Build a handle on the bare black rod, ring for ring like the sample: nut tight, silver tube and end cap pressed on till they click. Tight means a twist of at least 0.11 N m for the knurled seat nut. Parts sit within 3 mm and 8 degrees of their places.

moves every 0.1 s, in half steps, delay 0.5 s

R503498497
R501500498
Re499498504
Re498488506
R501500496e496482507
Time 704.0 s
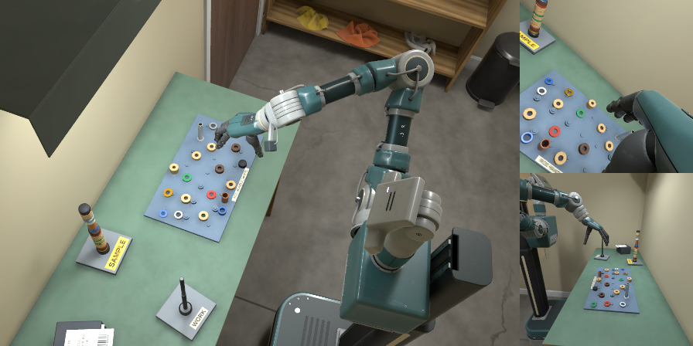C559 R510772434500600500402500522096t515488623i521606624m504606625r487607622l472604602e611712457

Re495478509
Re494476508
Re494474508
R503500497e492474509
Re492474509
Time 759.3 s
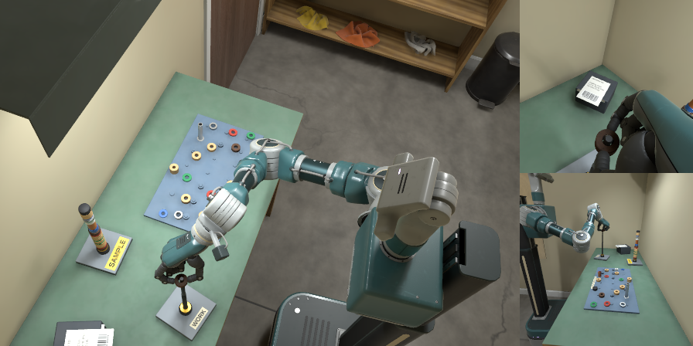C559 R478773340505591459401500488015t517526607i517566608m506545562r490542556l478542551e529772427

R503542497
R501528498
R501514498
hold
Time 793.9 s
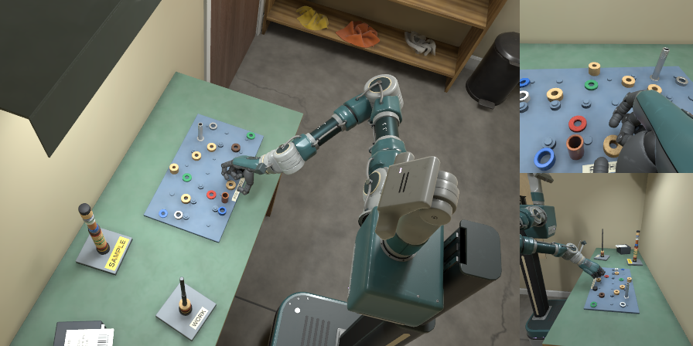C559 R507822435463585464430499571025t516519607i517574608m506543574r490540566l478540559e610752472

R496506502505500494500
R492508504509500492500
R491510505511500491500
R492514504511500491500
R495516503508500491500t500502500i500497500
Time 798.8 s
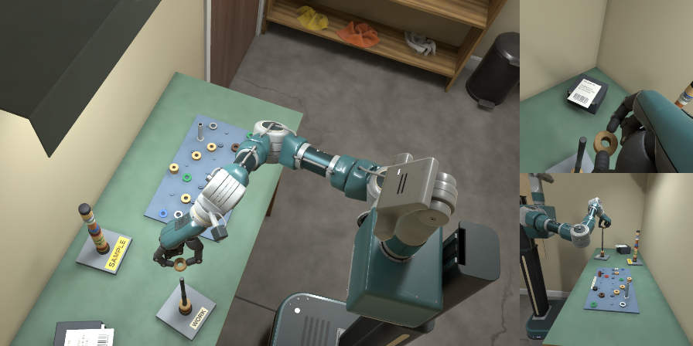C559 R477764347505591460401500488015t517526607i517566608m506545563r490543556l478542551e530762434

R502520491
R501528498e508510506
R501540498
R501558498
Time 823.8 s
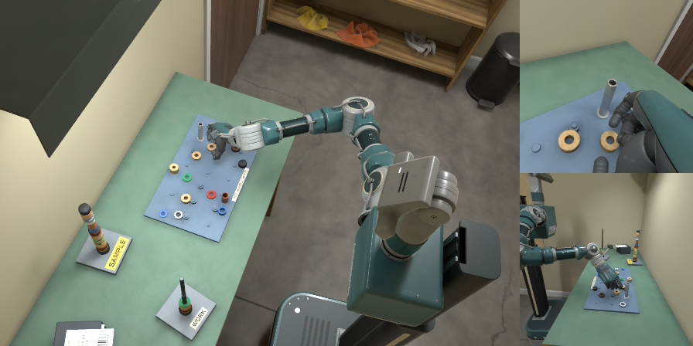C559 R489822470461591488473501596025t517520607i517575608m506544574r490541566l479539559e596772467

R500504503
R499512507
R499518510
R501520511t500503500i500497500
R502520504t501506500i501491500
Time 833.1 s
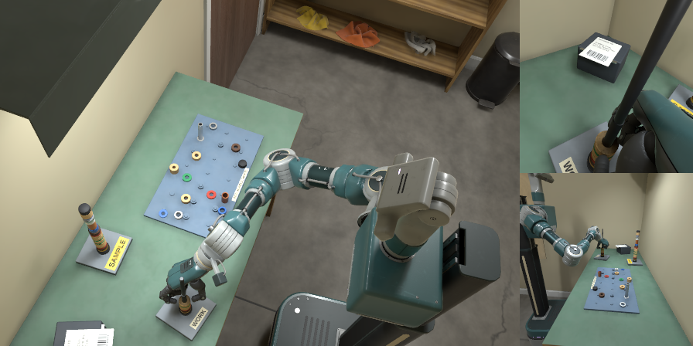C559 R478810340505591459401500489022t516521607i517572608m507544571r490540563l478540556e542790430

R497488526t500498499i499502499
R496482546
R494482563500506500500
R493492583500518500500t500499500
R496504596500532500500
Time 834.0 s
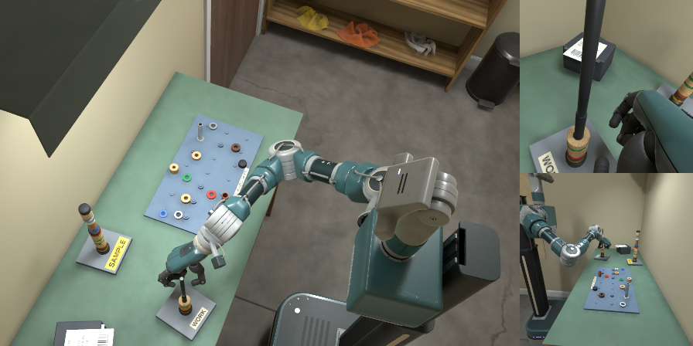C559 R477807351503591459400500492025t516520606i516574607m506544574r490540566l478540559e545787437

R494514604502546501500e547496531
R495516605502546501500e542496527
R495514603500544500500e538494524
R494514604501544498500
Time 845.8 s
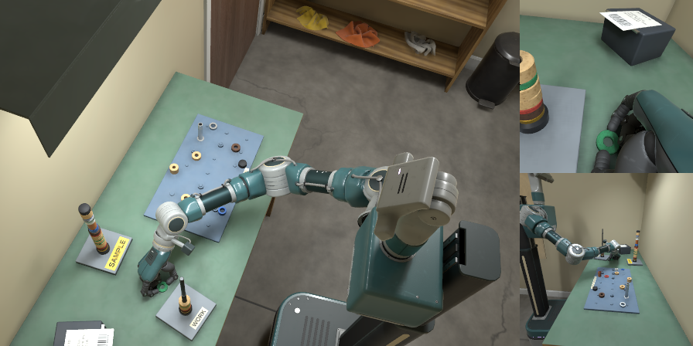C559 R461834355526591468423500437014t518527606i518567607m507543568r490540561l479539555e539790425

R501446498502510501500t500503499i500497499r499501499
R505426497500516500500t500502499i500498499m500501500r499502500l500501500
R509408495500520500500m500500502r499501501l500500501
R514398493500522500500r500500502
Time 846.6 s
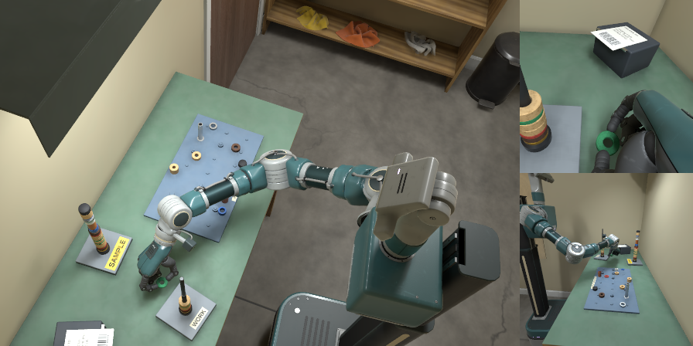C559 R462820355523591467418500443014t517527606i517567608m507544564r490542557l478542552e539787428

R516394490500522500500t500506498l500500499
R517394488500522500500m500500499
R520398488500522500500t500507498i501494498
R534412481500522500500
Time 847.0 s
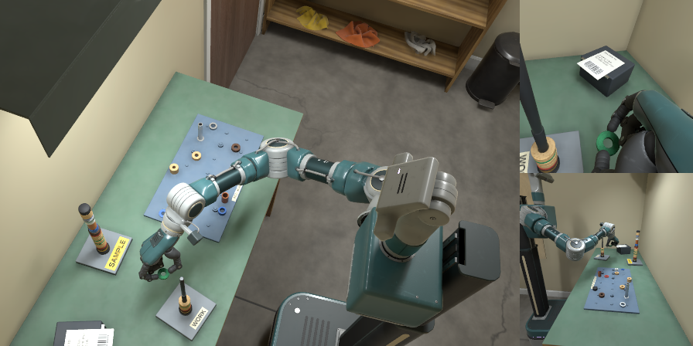C559 R465799354517592464409500458014t517527607i517567607m507544565r490542558l478541553e538780434

R546432476500522500500
R547462474500518500500
R536484478501512498500
R519496487
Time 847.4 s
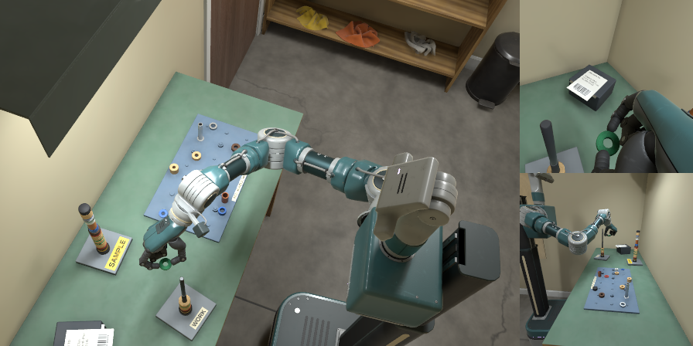C559 R468777352511592461404500473014t517527607i517567607m507545563r490543556l478541551e534771435

R508500494t500505498i500495499
Rt500503498i500497499m500500501
Rm500500502r500500501l501500501
R501500496m500499503r500499502l501499502
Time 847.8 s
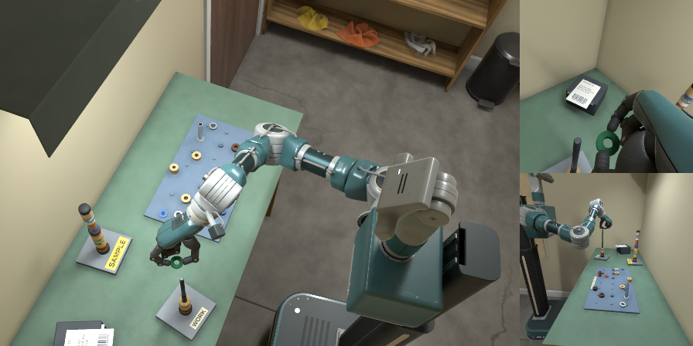C559 R476765348505591460401499487014t517527607i517567607m507545563r490543556l478541551e531764434

R503498487501500496500
R504498477502500491500
R504498467503500487500
R505498463503500484500e477480468
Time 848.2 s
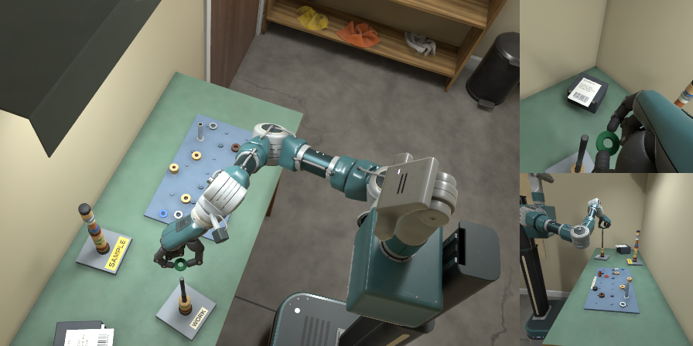C559 R477765347505592460401500488014t517527606i517567608m507545564r490543556l478541551e530764433

R506504471503500487500
R504510485
R502516494500500497500
R503520497
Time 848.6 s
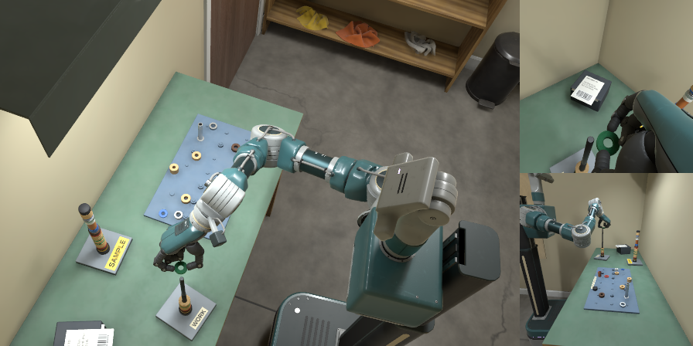C559 R478765344509592461401505488014t517527606i517567608m507544566r490542558l479540553e528763431

R503532497
R503546497
R501562498
R501572498
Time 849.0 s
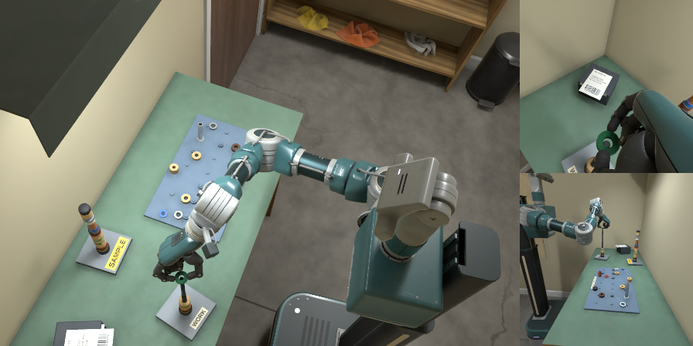C559 R479767339516591462401513488014t517527606i517567608m507544566r490542558l479540553e525761426

R501578498
R503576497
R503562497
R503542497
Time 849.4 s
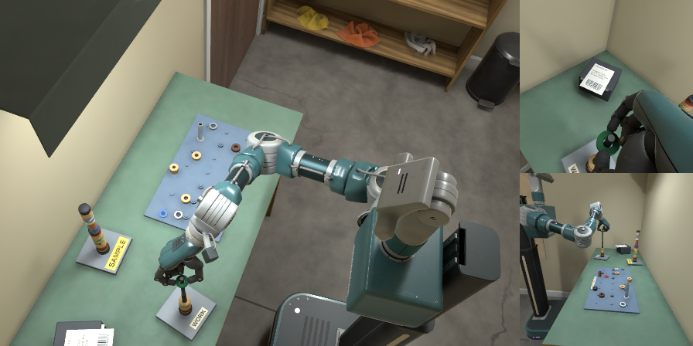C559 R479774339516591462402513488014t517527606i517567608m507544566r490542558l479540553e527765427

R501522498
hold
hold
hold
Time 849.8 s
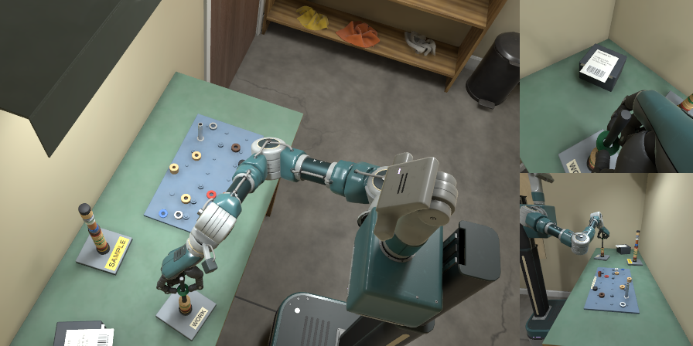C559 R479790339516591462402513488014t517527606i517567608m507544566r490542558l479540553e531774429

R501504498
R501508498
R503512497
R501510496
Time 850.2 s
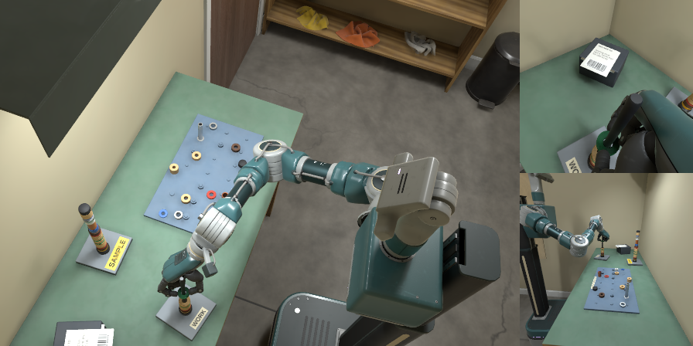C559 R479794339516591462401513488014t517527606i517567608m507544566r490542558l479540553e533777429

R501506498
R501502498
hold
hold
R501514498
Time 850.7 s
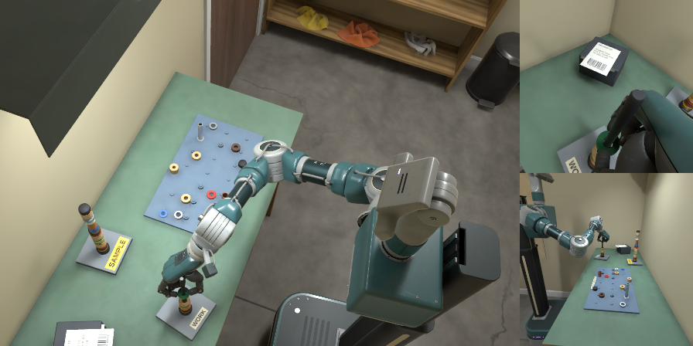C559 R479795339516591462401513488014t517527606i517567608m507544566r490542558l479540553e533778429

R501530498
R503544497e512516505
R503548497
R501542498
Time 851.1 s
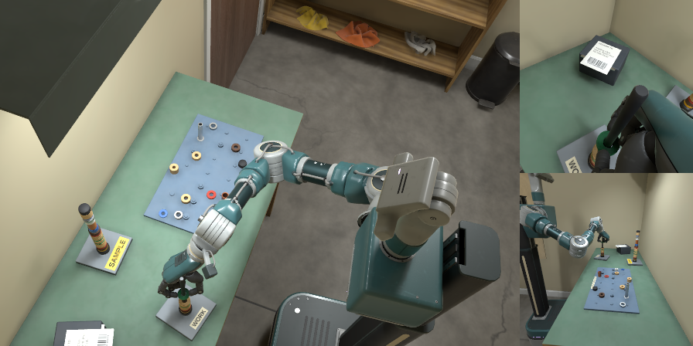C559 R478796339516591462401513488014t517527606i517567608m507544566r490542558l479540553e533778429

R501528498t500502499i500497499r500500501
R501512498t500501500i500499500r500500501
Rt500499500i500501500r500500499
Rt500498500r500500499
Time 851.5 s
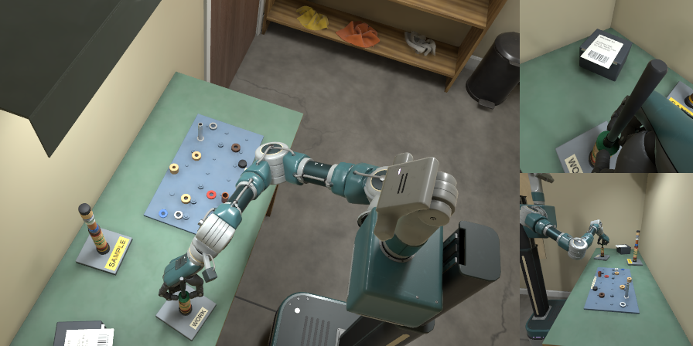C559 R479803339516591462402513488014t517527606i517567608m507544566r490542558l479540553e535781429

Rt500497500i500502500
R503500497t500497500i500503500
Rt499497500i499504500m500500502r500500502l500500502
Rm500500505l500499504
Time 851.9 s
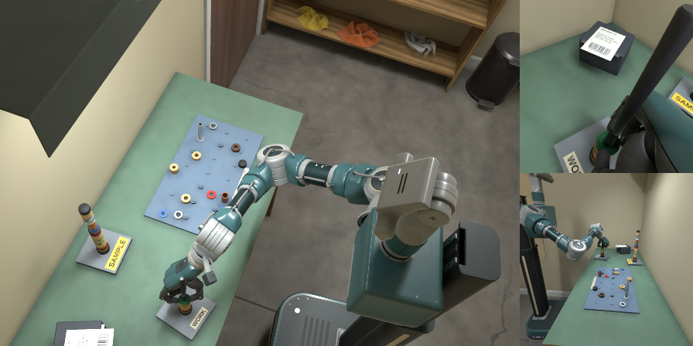C559 R478808339516591462401513488014t517527606i517567608m507544566r490542559l479540553e537783430

Rm500500506
Rt500499500m500500505r500500502l501499504
Rl500500502
Rm500500502r500500502l500500502
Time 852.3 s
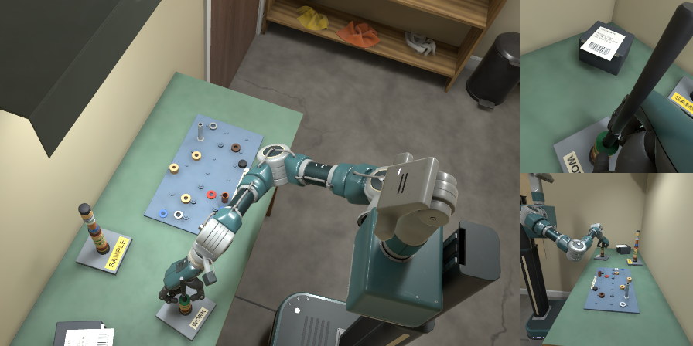C559 R478808339516591462401513489019t517523606i517570608m507544566r490542558l479540553e537783430

Rr500500502l500500501
hold
Rr500500502
R500498500
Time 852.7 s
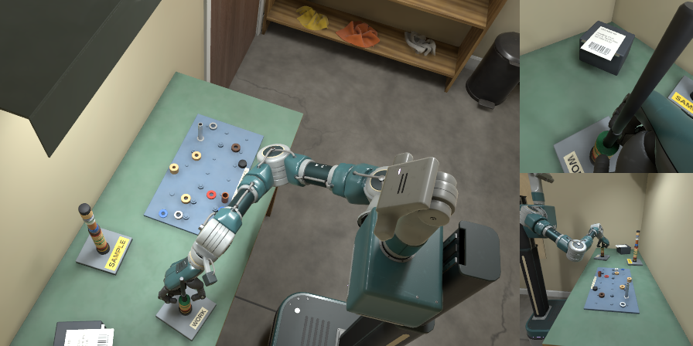C559 R479808339516591462401513488021t517522606i517573608m507544573r490541561l479539558e537783430

R499494510
R498488524r500499501
R495484543
R494484560502496501500t500498500i500502500r500499501
R494492579502486504500
R494504591501478506500
R495514600502472507500
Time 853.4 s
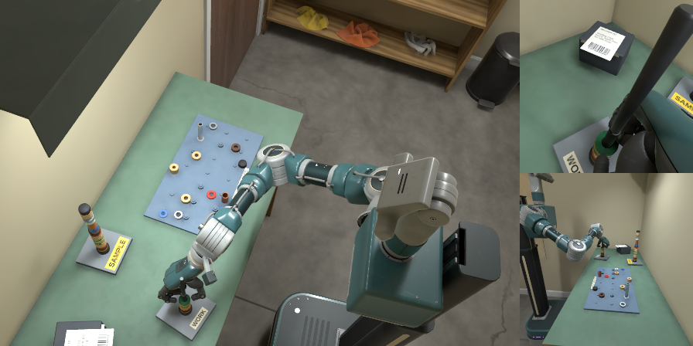C559 R478808340516591462401513488022t517521606i517573608m507544574r490541565l478539559e537783430

R496518601502470507500
R496518601502468507500
R496518601502468507500
R496516601504468508500
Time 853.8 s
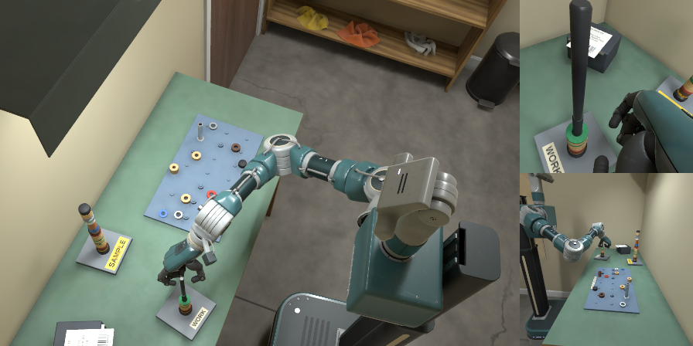C559 R477805352517591463402511484024t517520606i516574608m507544574r490540566l478539559e542780438

R496516601504468508500
R496516601502468507500
R496518601502468507500
R498522600504468508500
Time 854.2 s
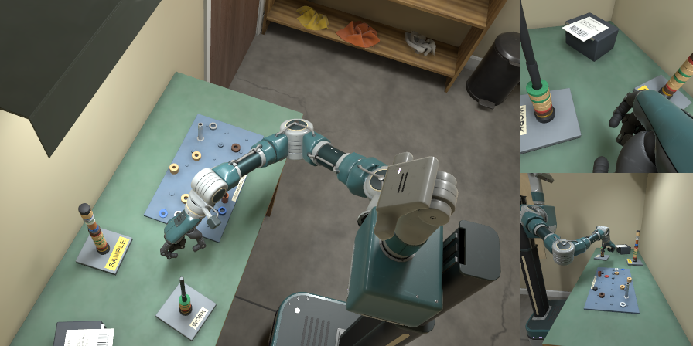C559 R477809374519593468407507464025t517519606i516574608m507544574r490540566l478539559e553778450

R499526598504468508500e502494504
R498532590505468507500e491494498
R498536577503472505500
R499534554503478505500
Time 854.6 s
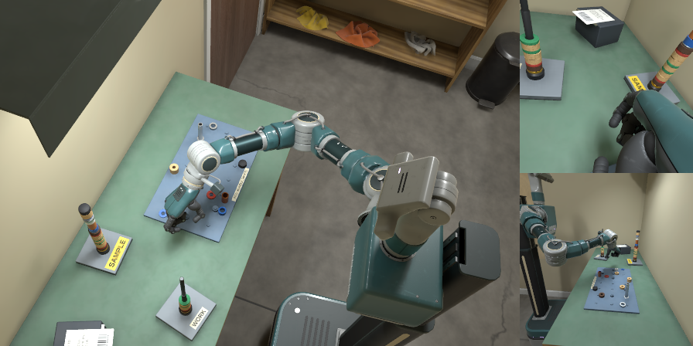C559 R476812396521594474417503444025t517519606i516574608m507544574r490540566l478539559e559776455

R500524534502486504500
R501512514
R503504503502498501500
hold
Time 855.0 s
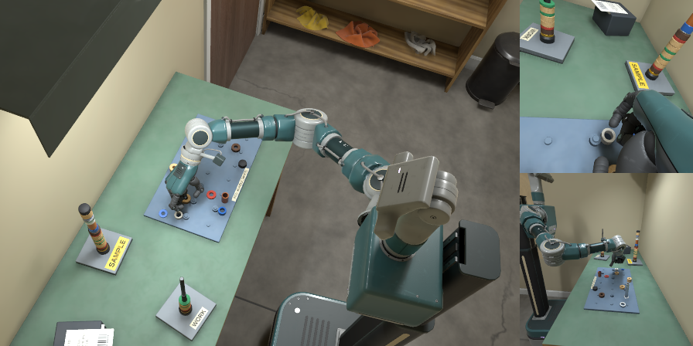C559 R475818417521596481432500427025t517519606i516574608m507544574r490540566l478539559e560775456

R501498498
R500498497
R497502495498500496500
R495506493495500491500
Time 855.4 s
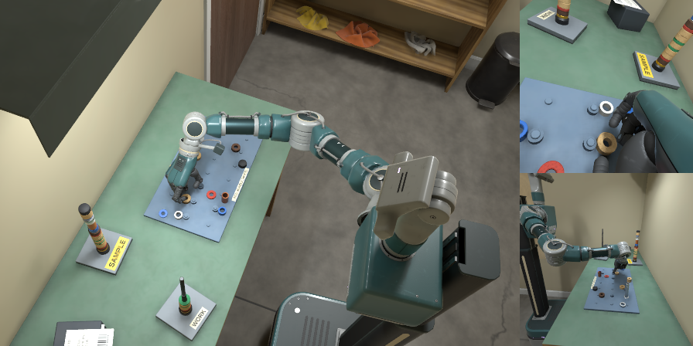C559 R475823426520597483441499420025t517519606i516574608m507544574r490540566l478539559e558776455

R491510492493500489500
R489512491493500486500
R488514493493500486500
R491516492493500486500t500502500i500497500
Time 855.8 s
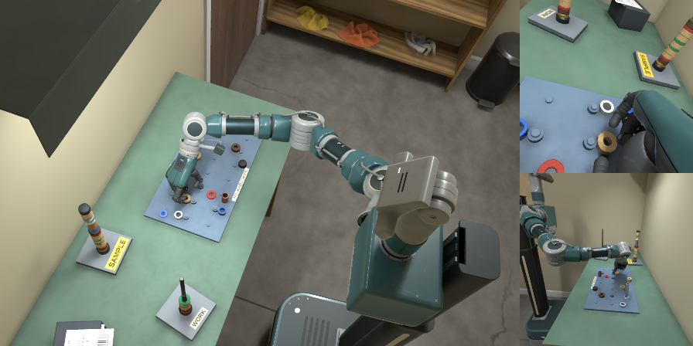C559 R475823426520597484441499419025t517519606i516574608m507544574r490540566l478539559e559776455

R497520495t501508500i501491500
R501520496t500505500i500499499
R501512498500500500500t500502500i501498499m500500499r500500499l501500499
R503504497t500501500i501496500m499500500r499500500l501500500
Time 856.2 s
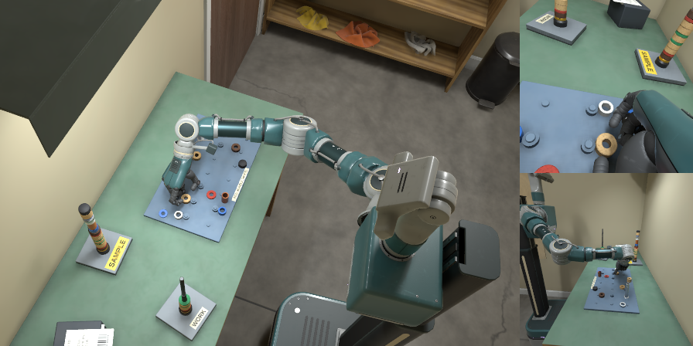C559 R473826425528593479441500419025t517519606i516574608m507544574r490540566l478539559e553776451

Ri500496500
Rt500503500i500496500m500500501r500500501l500500501
Rt500500499i500499499
Rt500503499i501497499m500500498r500500498l500500499
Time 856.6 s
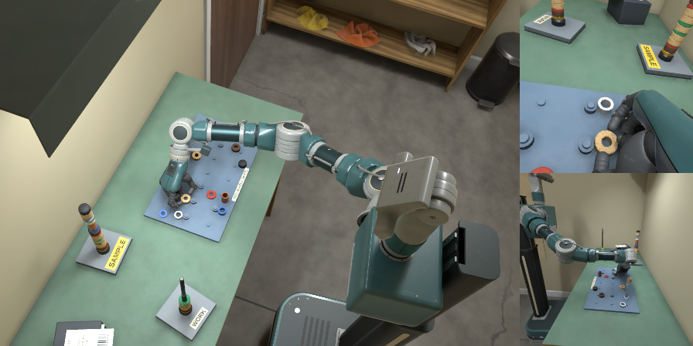C559 R472830424533591476441500419017t517525606i517570607m507544574r490540566l478539559e548777447

Rt500505498i501495498m500500497r500500497l501500497
Rm500500497
R501496498t501506498i501494498m500500497r500500497l501500497
R501486498i501493498m500500497r500500497
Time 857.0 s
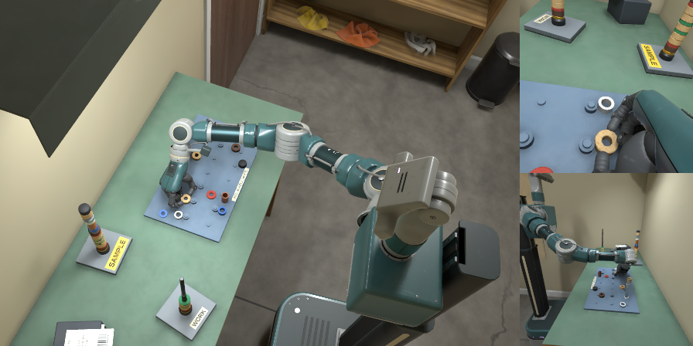C559 R472830424533591476441500419015t517525607i517567608m506544574r490540566l479539560e548778446

R501474498m500500497l500500498
R503456497500506500500m500500497r500500497l500500498
R502440491500512500500
R504426470500518500500t500506498m500500497r500501497l500501498e527480530
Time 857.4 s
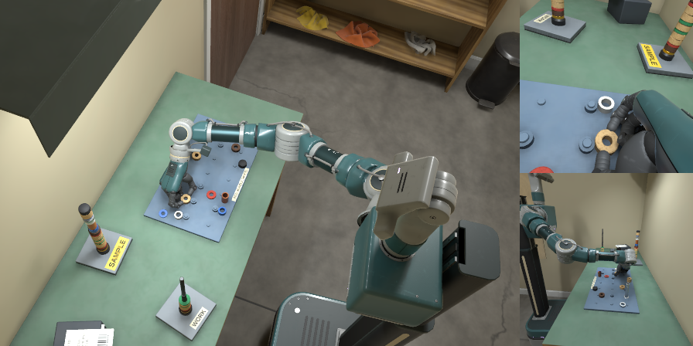C559 R472830424533591476441500419014t517526606i518567607m506544571r490540563l479539557e548778446

R506420443500522500500
R507418423500526500500m500500497r500501498l500501498
R508422416499526502500
R509424414499526502500
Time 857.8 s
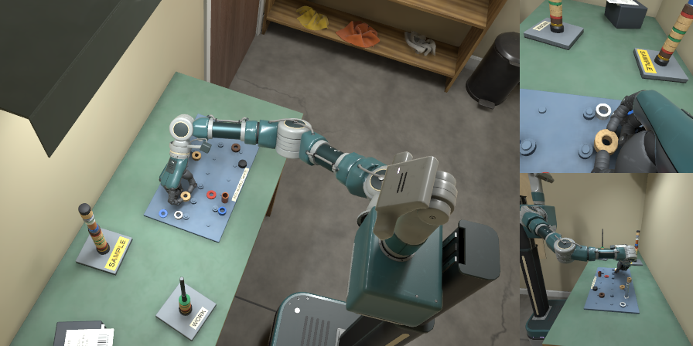C559 R472824424533591475439500421014t518526606i518567608m506544567r490540560l479539554e549776448

R509424414500526500500m500501499r499501499l500501499
R508422413500526500500
R508422413499524502500e484474500
R509424414497524500500r500502499e478470498
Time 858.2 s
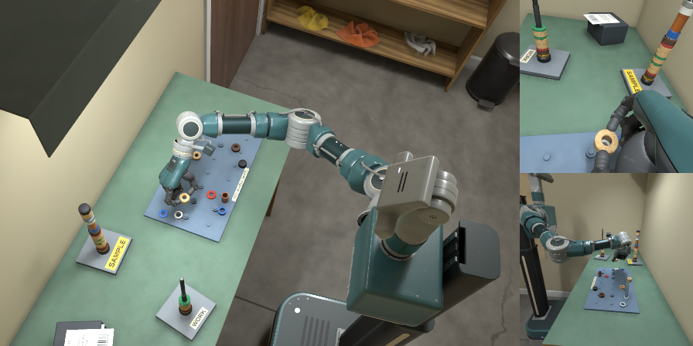C559 R473807412528591471427501432014t518526606i518567608m506544564r490541557l478540552e555773454

R509424414498526499500
R509422411498526499500
R509424411500526500500
R510430407500526500500
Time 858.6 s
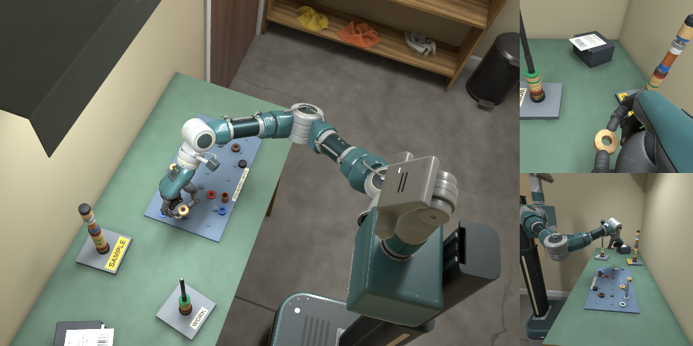C559 R474792394522592466415500447014t518526606i518567608m506545563r490542556l478541551e556769456

R511440405500526500500
R511454402500524500500
R510470404500524500500
R509484421500518500500
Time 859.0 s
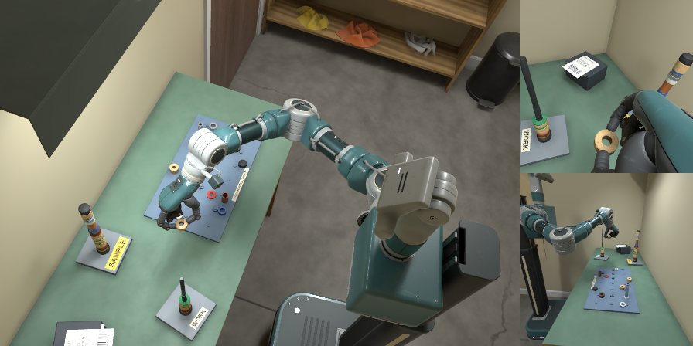C559 R475776376515591462407500463014t518526606i518567608m506545563r490543556l478541551e550763454

R508494447499512502500
R505498475
R502500491500502500500
hold
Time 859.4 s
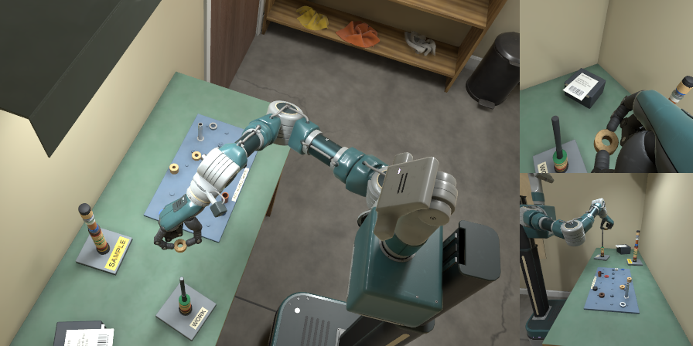C559 R476765356508591460402500480014t518526606i518567608m506545563r490543556l478541551e538756446

hold
hold
hold
R504502483
